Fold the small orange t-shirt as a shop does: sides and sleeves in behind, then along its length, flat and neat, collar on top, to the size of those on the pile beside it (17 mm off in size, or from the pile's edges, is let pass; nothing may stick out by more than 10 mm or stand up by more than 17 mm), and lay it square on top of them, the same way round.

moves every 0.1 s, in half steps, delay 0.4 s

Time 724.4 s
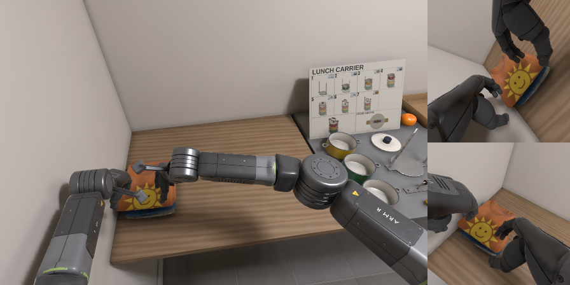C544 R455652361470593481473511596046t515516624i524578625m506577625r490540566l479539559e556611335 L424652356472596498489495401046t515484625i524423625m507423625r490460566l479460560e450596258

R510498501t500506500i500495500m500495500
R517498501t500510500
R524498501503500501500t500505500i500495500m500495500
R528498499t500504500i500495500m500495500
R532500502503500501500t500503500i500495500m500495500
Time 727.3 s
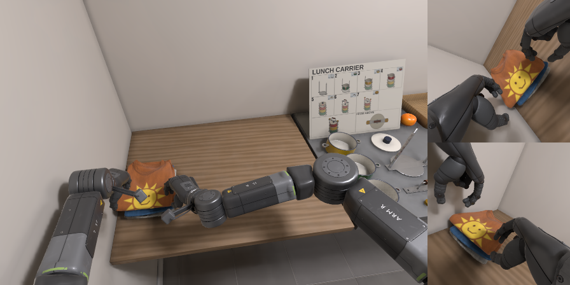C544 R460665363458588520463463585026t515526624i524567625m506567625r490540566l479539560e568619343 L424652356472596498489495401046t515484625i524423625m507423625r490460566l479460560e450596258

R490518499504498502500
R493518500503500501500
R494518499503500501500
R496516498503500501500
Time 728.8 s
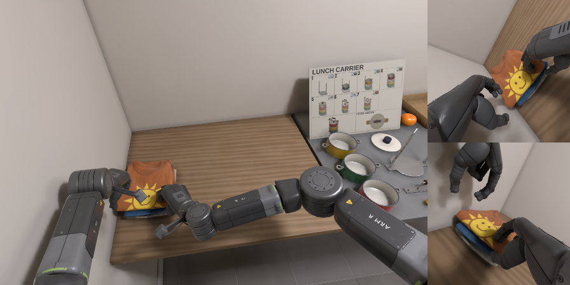C544 R453673363457586526461456581026t515526624i524567625m506567625r490540566l479539560e561625338 L424652356472596498489495401046t515484625i524423625m507423625r490460566l479460560e450596258

hold
hold
Rm500501500
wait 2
Rt500505500i500495500m500496500
R501498502
R500498504i500495500m500496500
Rt500504500i500495500m500495500
R501496502t500504500i500495500
R501496502t500504500i500495500m500495500
Rt500504500i500495500m500495500
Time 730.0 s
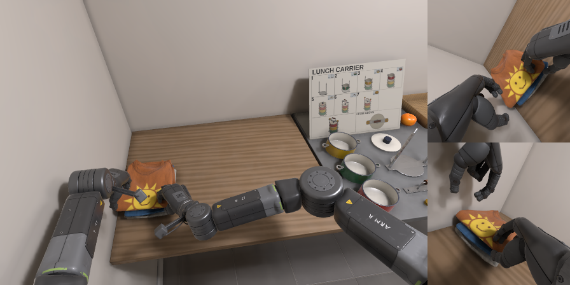C544 R453673363457586526461456581019t515530624i524563625m506565625r490540566l479539560e561625338 L424652356472596498489495401046t515484625i524423625m507423625r490460566l479460560e450596258

R501498502t500504500i500495500m500495500
R501498502t500505500i500494500m500494500
Rt500505500i500494500m500494500
Rt500506500i499493499m500493499
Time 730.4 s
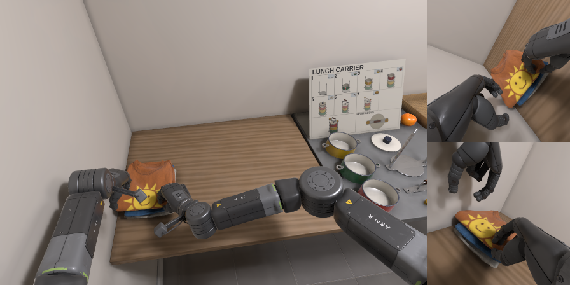C544 R453673364457586526461456581010t515534624i524557626m506561625r490540566l479539560e561625338 L424652356472596498489495401046t515484625i524423625m507423625r490460566l479460560e450596258

Rt500507499m500492498
Ri499497499m499496498
Rt501514495i498494498m499492496r500500499l500500499
Rt502522492i497491496m498489494r500500497l500500497
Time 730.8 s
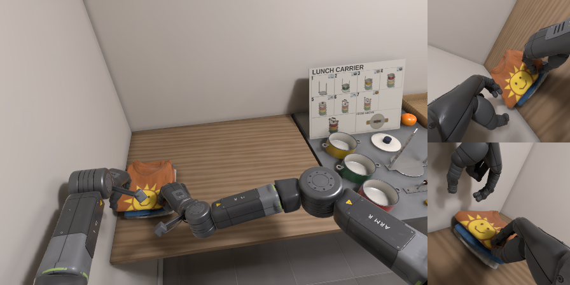C544 R453673364457586526461456581003t515536625i525552626m507557627r490540566l479539560e561625338 L424652356472596498489495401046t515484625i524423625m507423625r490460566l479460560e450596258

Rt502526489i496489495m499486493l501500497
Rt502526490r500500497
Rr500500497l501501498
Ri498487495l501501498
Rm497488494r500500497l500500498
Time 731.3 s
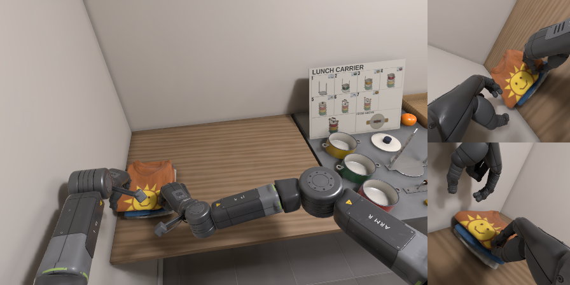C544 R453673364457586526461456581001t515537625i524550626m506556626r490540564l478539558e561625338 L424652356472596498489495401046t515484625i524423625m507423625r490460566l479460560e450596258

Rr500500497l500500498
Rm498487494l500500498
Rr500501497l500501498
Rl500501498
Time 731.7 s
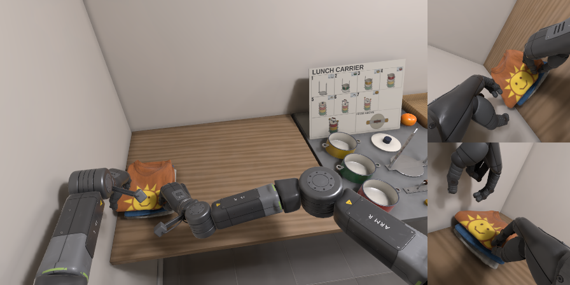C544 R453673364457586526461456581001t515537625i524550626m508555626r490540561l479540555e561625338 L424652356472596498489495401046t515484625i524423625m507423625r490460566l479460560e450596258

hold
Rt502527490r499501499l500501499
hold
R502498499r500501499
